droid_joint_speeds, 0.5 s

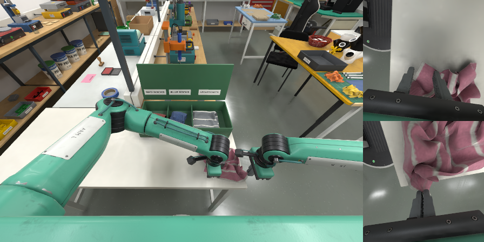R joints 81 70 -113 136 -116 71 -18, 359 -299 38, 1 0 -100, 100 -2 1, 2. L joints 75 0 -105 103 70 -80 16, 378 -125 14, 3 0 -100, 100 -1 3, 39. Torso joints 696. Base. Head 0 49. Camera 132 -2 634, 66 0 -75, 0 -100 0

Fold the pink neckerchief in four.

[0.09, 0.07, 0.08, 0.09, 0.13, 0.11, -0.04, 0.95, 0.00, 0.00, 0.00, 0.00, 0.00, 0.00, 0.00, 0.65, 0.000, 0.000, 0.000, 0.000, 0.00, 0.00]
